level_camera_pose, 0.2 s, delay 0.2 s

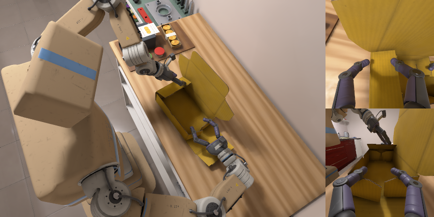R 212 861 351, -57 7 82, 82 1 57, 56, tips 0 -38 146, 0 34 146. L 123 819 557, 66 71 22, 55 -26 -80, 50, tips 0 34 146, 0 -32 147. Base. Camera 936, 5 90 44, 100 -6 0
R553715338443507582582501557056t500500500i500500500 L531705389566571522555474420050t500500500i500500500 B500500500

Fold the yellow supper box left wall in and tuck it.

R553718338444507582583500556055t500501500i500501500 L531706390567571522554473421050t500499500
